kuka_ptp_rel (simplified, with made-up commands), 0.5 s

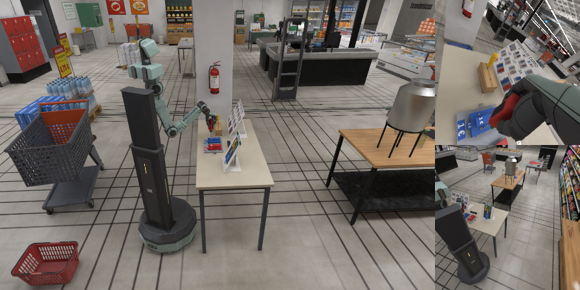R joints 41 8 119 12 -90 -15, 499 -281 1081, 1 0 -100, 93 -37 1, 36, tips 20 27 149, 31 82 150, 8 83 150, -14 52 67. Torso joints 823. Base. Camera -1429 -1126 2133, 79 32 -52, 37 -93 0

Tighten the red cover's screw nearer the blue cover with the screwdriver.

PTP_REL {A1 4.59, A2 -2.04, A3 4.55, A4 -0.25, A5 -2.24, A6 0.85}
GRIP(20.6)
